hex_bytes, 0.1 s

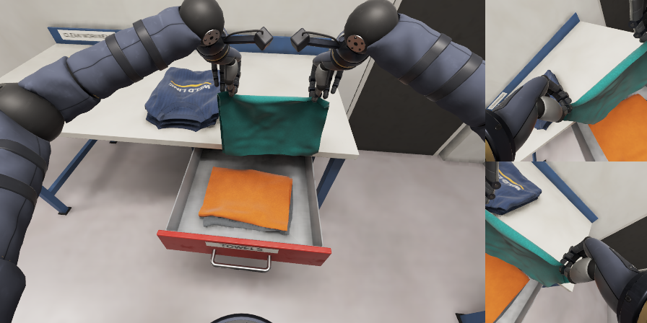R 184 314 497, 0 100 3, 1 -3 100, 0, tips 17 42 123, 21 59 126, 4 55 125, -12 51 122, -28 53 109. L -28 314 519, 0 100 3, -23 3 -97, 0, tips 15 -43 123, 20 -58 125, 4 -56 125, -12 -51 122, -27 -53 110. Base. Head 6 49. Camera 1360, 0 75 66, 100 0 0

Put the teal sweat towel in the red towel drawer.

85E80A84B800800800FFF8008008008008008008008008008008008008008008007A680B853800800800FFF800800800800800800800800800800800800800800800800800800800800
